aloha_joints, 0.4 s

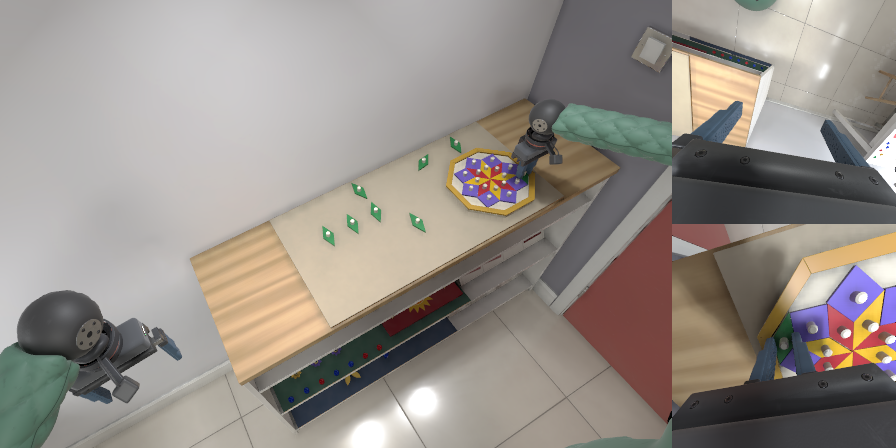R joints 39 74 -53 90 77 -77 18, 686 -680 37, 0 -1 -100, 8 100 -1, 23. L joints 82 72 -75 122 91 -97 49, 626 394 324, 0 0 -100, 0 100 0, 110. Torso joints 800. Base. Camera 264 186 990, 51 -26 -82, -55 -83 -8
[1.425, 1.264, -1.307, 2.130, 1.597, -1.697, 0.862, 1.00, 0.680, 1.295, -0.925, 1.578, 1.343, -1.350, 0.315, 0.21, 0.800, 0.000, 0.000, 0.000]

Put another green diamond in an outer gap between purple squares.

[1.425, 1.265, -1.307, 2.130, 1.597, -1.697, 0.862, 1.00, 0.695, 1.304, -0.914, 1.592, 1.351, -1.376, 0.318, 0.21, 0.800, 0.000, 0.000, 0.000]
